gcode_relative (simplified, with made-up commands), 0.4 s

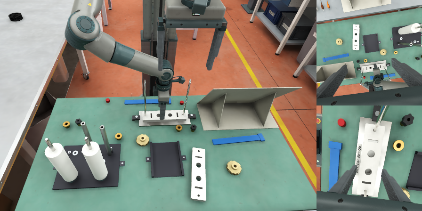R 446 -21 822, 0 1 -100, 100 0 0, 72. L 654 8 1263, 0 0 -100, 0 -100 0, 128. Base. Camera 1111 -111 1602, -67 7 -74, 7 100 4

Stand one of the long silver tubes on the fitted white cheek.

T1 G91 G1 X40.0 Y-25.6 Z73.6 A-0.4 B0.3 C0.5 S71.6
T2 G91 G1 X-9.7 Y78.0 Z-47.8
